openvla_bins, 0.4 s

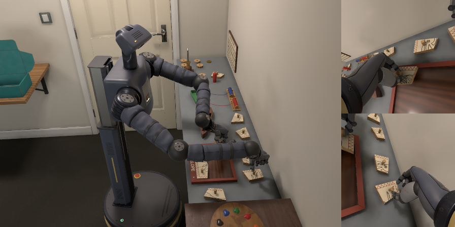R 411 258 1556, 5 82 57, 63 -47 62, 15, tips 15 26 124, 15 68 126, 6 43 74, -10 41 66, -22 39 59. L 272 159 1720, 9 80 59, -87 36 -35, 1, tips 15 -36 124, 16 -58 125, 6 -45 63, -10 -43 56, -22 -42 51. Base. Camera 1976, -5 -82 -57

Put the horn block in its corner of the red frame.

130 145 141 128 128 128 24 128 132 128 129 124 128 128 128 129 128 127 128 128 128 128 128 137 136 122 125 124 0 128 128 128 128 128 128 128 128 128 128 128 128 128 128 128 128 128 128
